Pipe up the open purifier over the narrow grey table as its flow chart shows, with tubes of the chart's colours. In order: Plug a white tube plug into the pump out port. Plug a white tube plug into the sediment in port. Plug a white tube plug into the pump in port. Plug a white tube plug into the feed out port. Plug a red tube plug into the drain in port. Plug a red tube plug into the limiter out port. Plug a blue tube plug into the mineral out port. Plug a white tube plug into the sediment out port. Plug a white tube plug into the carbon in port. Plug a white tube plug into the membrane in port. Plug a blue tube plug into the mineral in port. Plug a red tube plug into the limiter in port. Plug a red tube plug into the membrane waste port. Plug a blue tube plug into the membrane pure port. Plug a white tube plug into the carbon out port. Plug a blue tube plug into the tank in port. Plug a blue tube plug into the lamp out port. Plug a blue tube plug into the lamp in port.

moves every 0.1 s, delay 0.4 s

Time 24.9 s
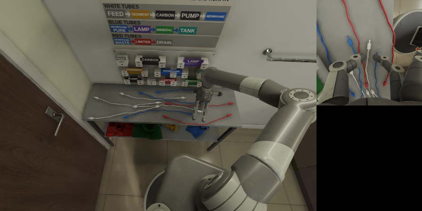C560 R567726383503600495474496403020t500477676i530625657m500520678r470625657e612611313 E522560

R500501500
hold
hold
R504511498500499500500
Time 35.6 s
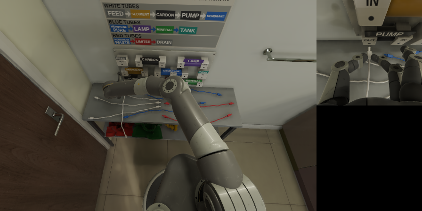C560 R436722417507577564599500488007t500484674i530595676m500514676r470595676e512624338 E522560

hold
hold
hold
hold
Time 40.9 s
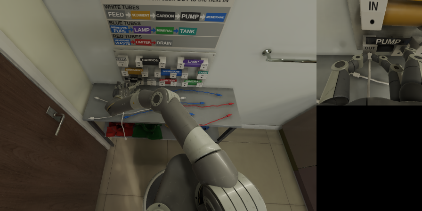C560 R436724424510541591599500490007t500485674i530595676m500515676r470595676e501635333 E522560

hold
R500499499
R500499498
hold
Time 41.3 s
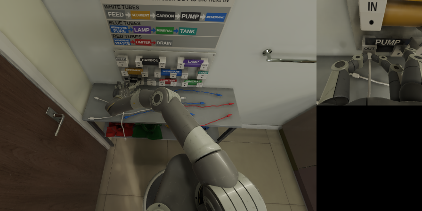C560 R436724423509540591599500490007t500484674i530595676m500515676r470595676e502634332 E522560

hold
Rt500510496m500484493
Rt500500499m500499500
Rt500499500m500501500
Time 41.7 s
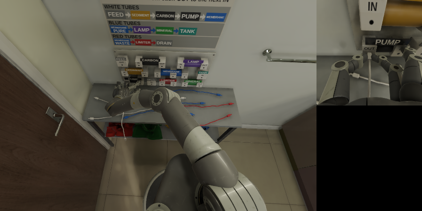C560 R436724423510540591599500490007t500484674i530595676m500515676r470595676e502634332 E522560

Rt500498500m500501500
R500500499
Rm500499499
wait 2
Rt500498500m500501499
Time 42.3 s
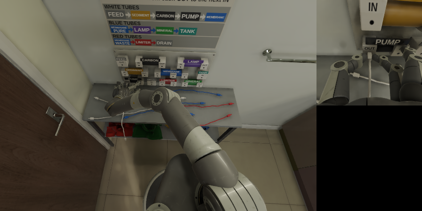C560 R436724423510541591599500490012t500482674i530595676m500518677r470595676e502634332 E522560

hold
Rt500499500
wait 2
Rt500499500i500508496m500501501r500508496
Rt500497501i500517491m500502501r500519490
Rt500496501i500517491m500503501r500520488
Ri500516490m500503501r500517488
R501497497t500499500i500515488m500500501r500514489
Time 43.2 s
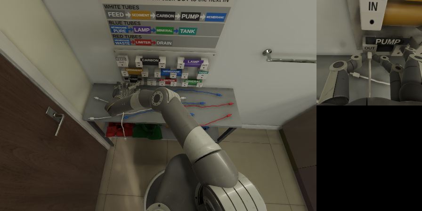C560 R436724423510541591599500490015t500480674i530595676m500519676r470595676e502634332 E522560

R500493492499500500500t500504499i500508493m500493498r500507495
R500487484497500501500t500501500i500507494m500497499r500506495
R499480476496500501500t500506499i500499501m500490497r500497503
R501477473493499502500t500498501i500503497m500503502r500502498
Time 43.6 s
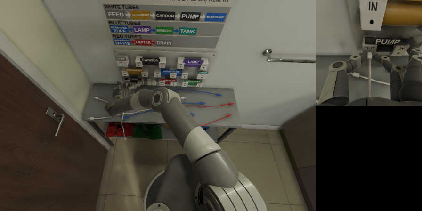C560 R436724422510541591599500490021t500477675i530615665m500521677r470616664e502634332 E522560

R505479473489498504500t500498501i500502498m500504502
R511487479486497506500e536471513
R516499488485495508500r500504496e543481512
R518507495484493509500e547485510
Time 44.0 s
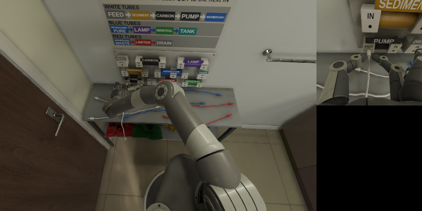C560 R436719416509544589599501490014t500479675i530622659m500517676r470623659e505627335 E522560

R519510497484492509500e549491508
R521510496484494508500e545492505
R523509496483497507500e540490502
R524509496482501505500e530493501
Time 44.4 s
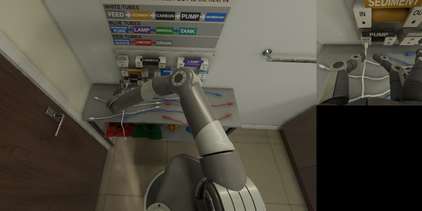C560 R441714406498563578599509496019t500478675i530624657m500520678r470622660e520615341 E522560

R526507497482505503500e522494500
R525505497483509502500
R523503496485512501500
R522501497486513500500
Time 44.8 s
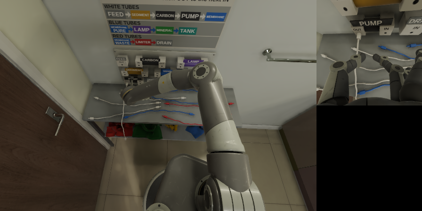C560 R450719404485578560598520498019t500478675i530624657m500520678r470622660e539611343 E522560

R521501497487514499500
R520501497488515499500
R519501497489516499500e502502500
R518502497490516500500
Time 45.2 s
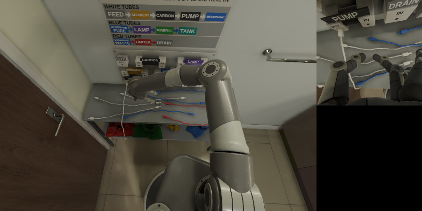C560 R461721402490590542596520479019t500478675i530624657m500520678r470622660e546608343 E522560

R518504496491516500500
R517505495491517501500
R516506494492517501500
R516507494493517501500
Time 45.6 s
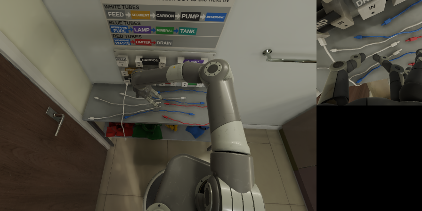C560 R469722400498596528589515457019t500478675i530624657m500520678r470622660e548607342 E522560

R515508493493517502500
R514510493494518502500
R513511492495518502500e508508500
R512512491495517502500
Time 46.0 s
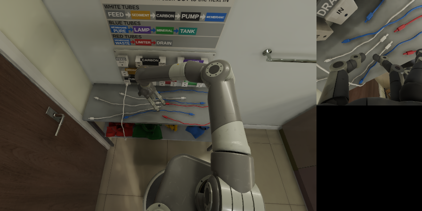C560 R477724397502599514572508431019t500478675i530624657m500520678r470622660e549608342 E522560

R512514490496518502500
R510513491497516501500
R507511492498513500500
R505507494499509500500
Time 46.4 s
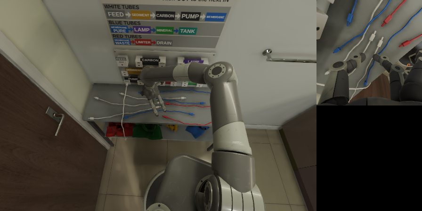C560 R483729394501600505550504414019t500478675i530624657m500520678r470622660e553610342 E522560

R503504497499505500500
R502502499
hold
R500500499500500500500
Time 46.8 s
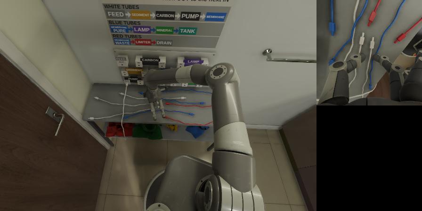C560 R487734390500600501529501404019t500478675i530624657m500520678r470622660e555611342 E522560

hold
hold
hold
R507502502501501501500
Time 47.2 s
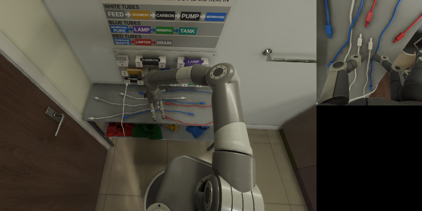C560 R488735389500600500527500404019t500478675i530624657m500520678r470622660e555612342 E522560

R516503503
R526504505502501501500
R530507506503501501500
R529512506503501500500
R523516505502501500500e515511497
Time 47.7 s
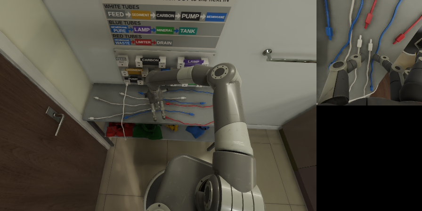C560 R490736390500600501525501403019t500478675i530624657m500520678r470622660e556611342 E522560

R512515503
R504510499
R502505487
R504501477
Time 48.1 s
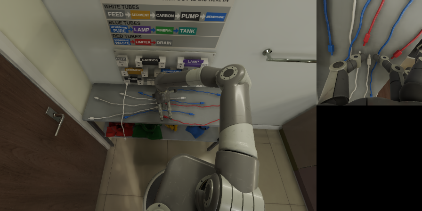C560 R501739392499600504524504403019t500478675i530624657m500520678r470622660e564611340 E522560

R504500482
R501499493m500503501
R497493499
R492486501499500500500
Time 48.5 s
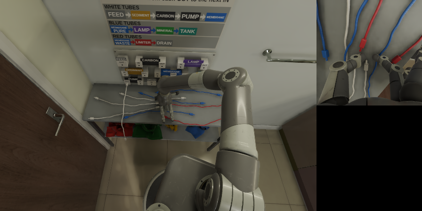C560 R504744389499600505524505403017t500478675i530624657m500518677r470622660e567614340 E522560

R479483504498500500500
R467485506497500499500m500499500
R467490506497500499500e474505506
R473494505498500499500e479506504
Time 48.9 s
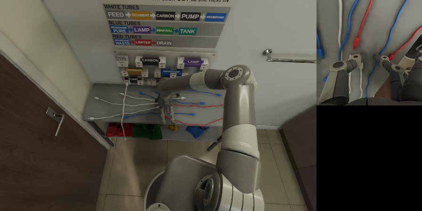C560 R504742386499600505524505403020t500478675i530624657m500521678r470622660e569611339 E522560

R485496503e488504502
R492497502499500500500e494503501
R496500500e498502500
Re499500500
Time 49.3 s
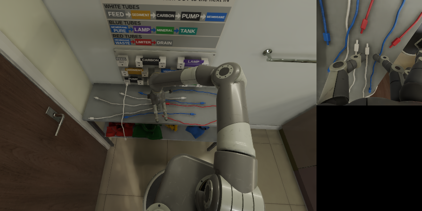C560 R493736388499600501524501403019t500478675i530624657m500520678r470622660e560610341 E522560

hold
hold
hold
R505510502
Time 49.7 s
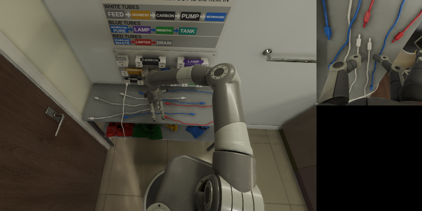C560 R488735389500600500524500403019t500478675i530624657m500520678r470622660e556612342 E522560

R509520503
R507521502
R504516501
R501510500
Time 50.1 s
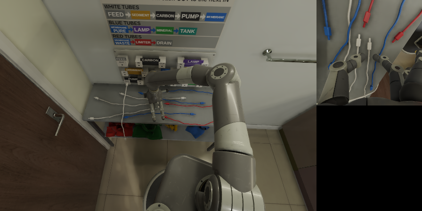C560 R488735389500600500524500403019t500478675i530624657m500520678r470622660e556612342 E522560

R501506500t500503500m500496500r500503497
R500506499t500504501m500495500
R500506499500500499500
R500506499500500498500t500504500m500495500
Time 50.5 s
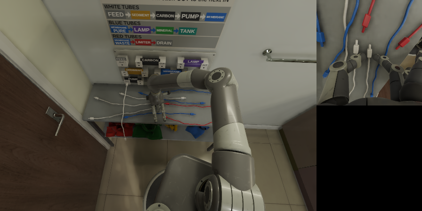C560 R491744390500600500524500403019t500478675i530624657m500520678r470622660e556617342 E522560

R501506498500500497500t500504500m500495500
R501506498499500497500t500501499m500498499
R501505498499499496500t500504499i500497503m500494498r500502498
R500504498496497492500t500507498i500494505m500490496r500497502
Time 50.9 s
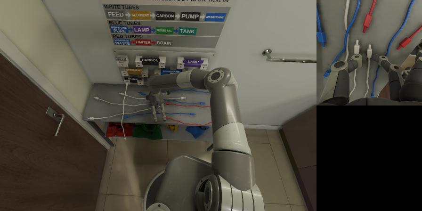C560 R490744390500600501524501403012t500481676i530624657m500516678r470621660e555617342 E522560

R500503499494495489500t500507498i500493506r500494505
R499502499493494486500t500507498i500492506m500490496r500493505
R499502498494493484500t500507498i500492506r500495504
R498502497497492483500i500492506r500496503
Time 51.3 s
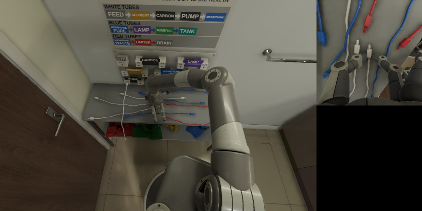C560 R490744390505600501525500403010t500481675i530623658m500515678r470620661e552617343 E522560

R498503497500492483500i500492505r500494504
R498503497502492484500i500492505r500497502
R498503497502492484500i500492505m500489496
R499503497503491484500i500492505r500499501
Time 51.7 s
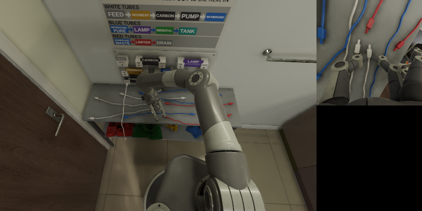C560 R490743390526597495532486406009t500482675i530614665m500514678r470611668e538620343 E522560

R499504497503491484500i500492504r500498501
R499504498503491485500i500493504
R499504498504491485500
R500504497504490485500i500496502r500498501
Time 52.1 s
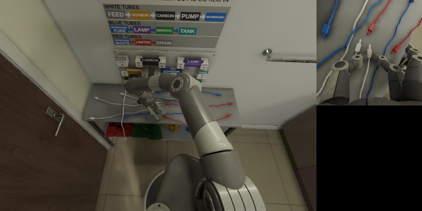C560 R489743390545589501539482410009t500482675i530606671m500514678r470608670e521623341 E522560

R500504497504490485500r500497502
R500504497505491485500
R500504498506491486500e480519486
R500505498508490488500m500488495r500500499e484515488
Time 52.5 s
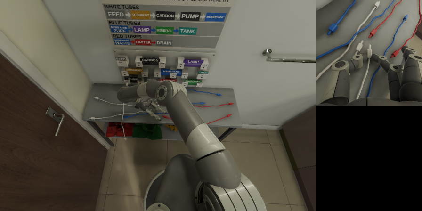C560 R489743390563577514546477414008t500483675i530597675m500515678r470605672e507627336 E522560

R501505497510490489500e484513488
R501506497511491490500r500500499
R500506497511491491500r500495502
R500504498507494494500m500488495r500493503
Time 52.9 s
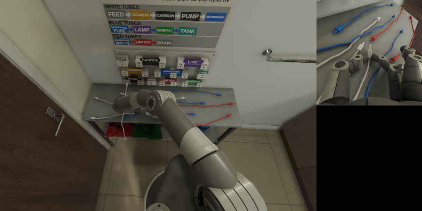C560 R489744389575558531554473420008t500483675i530594677m500515678r470603673e497634330 E522560

hold
hold
hold
R501491499499501503500t500507497i500502499m500484493r500501500
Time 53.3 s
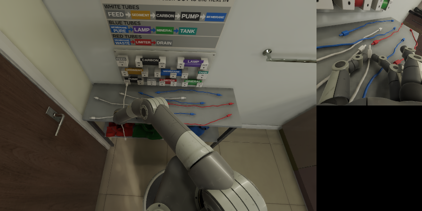C560 R489745389577540550561478424008t500483675i530594677m500515678r470600674e491639325 E522560

R501478499498501505500t500514494i500505498m500474487r500503499
R501461501497502508500t500521490i500503498m500466481r500502499
R502450500497503509500i500500499r500499500e522438519
R502444499498503508500i500498501m500466481r500498501
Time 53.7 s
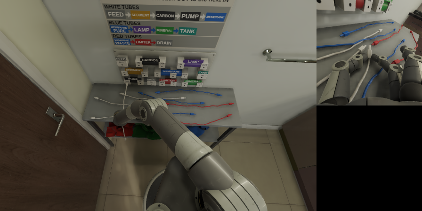C560 R489745388577540550561478424009t500483675i530594677m500515678r470596675e490640324 E522560

R503445498499503506500i500498501r500498501
R502444498500504505500r500498501
R502445497501504504500e516452498
R502445497501504503500e516455495
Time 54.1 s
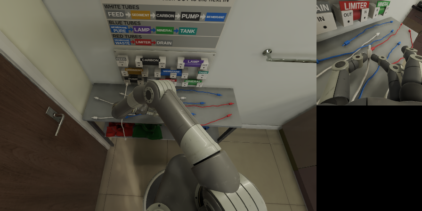C560 R489727388572551547562483423007t500483675i530597675m500514677r470597675e496619331 E522560

R503445497501504503500e514456492
R502444497501504503500e514457489
R502445497501503503500e514459487
R502445497501503503500e514460485
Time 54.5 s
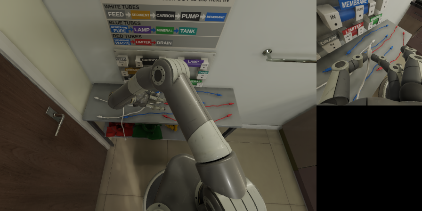C560 R490703387570556544560488421007t500483675i530595676m500514677r470595676e504594332 E522560

R502445497501504503500e513462483
R502445497501504503500e513465482
R502445497501503503500e513466480
R501445496501503503500e512468478
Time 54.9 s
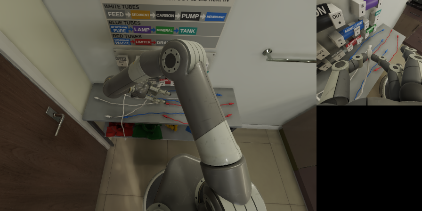C560 R491681386569559543557492418007t500483675i530595676m500514677r470595676e511574328 E522560

R498446494501502503500e511470477
R493448489500499502500e509472476
R487451484499497502500e506474475
R480457478498495502500e503477475
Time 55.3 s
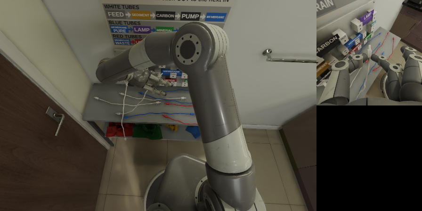C560 R492657384567562541554497416007t500483675i530595676m500514677r470595676e518558319 E522560

R474464473497492501500e500481476
R467473470497489500500e497486479
R463481468496487500500e494490483
R463490467495485499500e494493488
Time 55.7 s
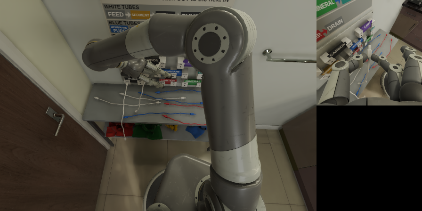C560 R487632378563565542556500417007t500483675i530595676m500514677r470595676e522545309 E522560

R464498468495484499500e494496493
R469508473495483499500
R474517479496482498500
R481526487497482498500
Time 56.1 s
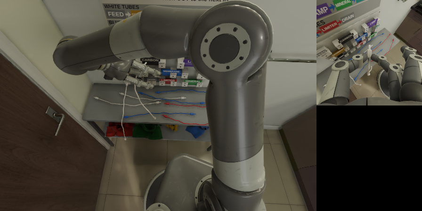C560 R472621365554568549571496429007t500483675i530595676m500514677r470595676e521537299 E522560

R486533492497482499500e504509515
R492541497497482499500e507513521
R497547503497482499500e508517524
R499550509497483499500e509521528
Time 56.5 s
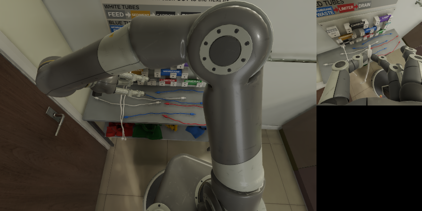C560 R460624355543570557585490448007t500483675i530595676m500514677r470595676e519537298 E522560

R499550514498485500500e508526531
R498549521499488502500e508530532
R497547526499491503500e507533531
R497544532498494503500e507535530
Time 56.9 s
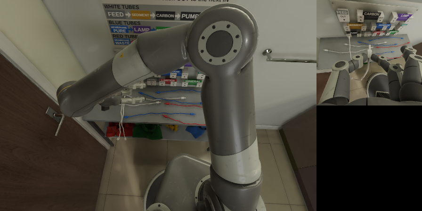C560 R455645354526572564596485477007t500483675i530595676m500514677r470595676e521543306 E522560

R496540536499497504500e506536528
R496537540499500505500
R495534543499502505500
R495532545500502505500
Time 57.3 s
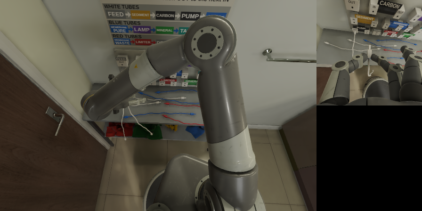C560 R453663362516573566599486492007t500483675i530595676m500514677r470595676e523556319 E522560

R494531545500503506500e503538518
R492529546500503506500e500539516
R489527547500503504500e494538512
R484522547500502503500e488538509
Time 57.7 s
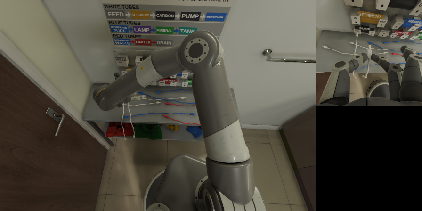C560 R450682381511576565599492493007t500483675i530595676m500514677r470595676e524571330 E522560

R480517545500501503500
R481511538
R485506529
R491502518
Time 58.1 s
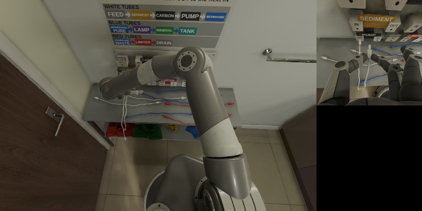C560 R446693398509577564599498489007t500483675i530595676m500514677r470595676e522588337 E522560

R496501510
R499500506
hold
hold
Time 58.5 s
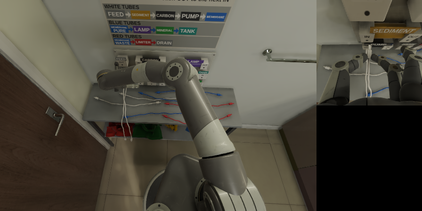C560 R437699415508577563599500488007t500483675i530595676m500514677r470595676e514601338 E522560

hold
hold
hold
hold
